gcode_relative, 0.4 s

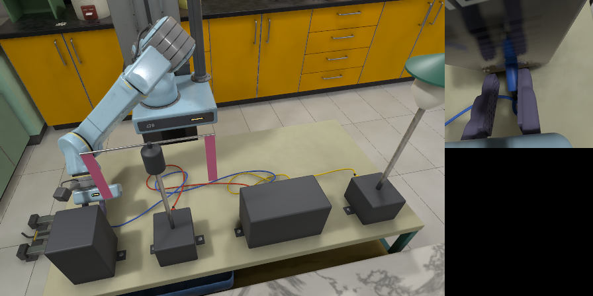R 629 -179 50, 72 0 -69, 1 -100 1, 22. Base. Camera 1054 77 631, -72 12 -68, 20 98 -3

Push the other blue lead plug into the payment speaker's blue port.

G91 G1 X-9.7 Y-3.0 Z15.9
